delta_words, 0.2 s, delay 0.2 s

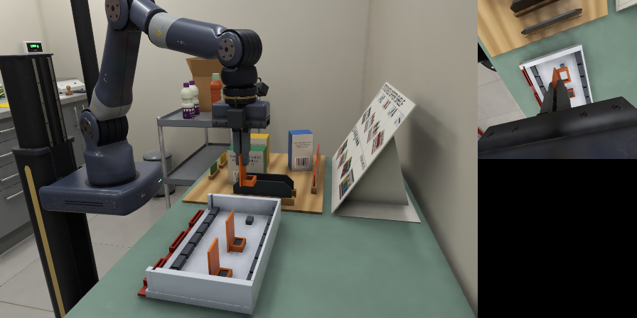R 0 232 691, 0 100 1, 96 0 -27, 3. Base. Camera 1254, -1 32 95, 100 3 0

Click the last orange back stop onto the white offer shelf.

R left 2 down 49 near 11 ccw 1 close 3
